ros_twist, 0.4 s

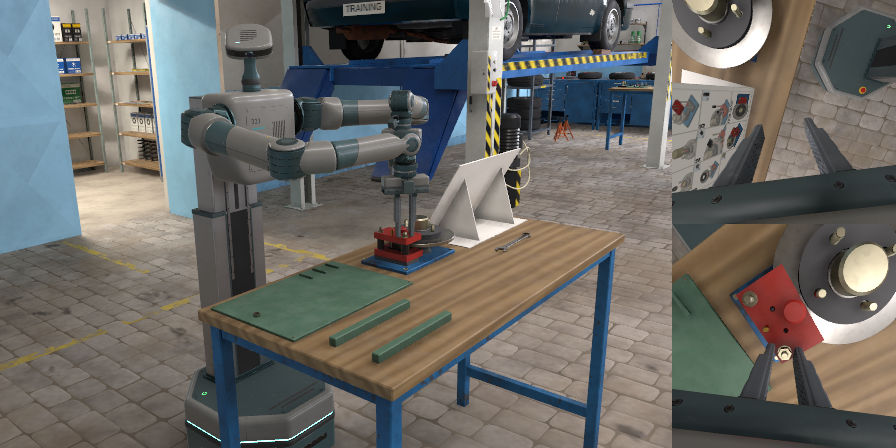R 668 20 104, 0 -1 -100, 65 76 -1, 28. L 443 317 190, 0 0 -100, -92 -40 0, 60. Base. Camera 1704 -1426 621, -65 72 -27, 75 66 -3

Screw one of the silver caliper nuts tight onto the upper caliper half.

right_twist: {linear: {x: -0.001, y: -0.001, z: 0.000}, angular: {x: 0.01, y: 0.00, z: 1.34}}
right_gripper: {position: 0.028}
left_twist: {linear: {x: 0.000, y: 0.000, z: 0.000}, angular: {x: 0.00, y: 0.00, z: 0.00}}
left_gripper: {position: 0.060}
cmd_vel: {linear: {x: 0.000, y: 0.000}, angular: {z: 0.000}}
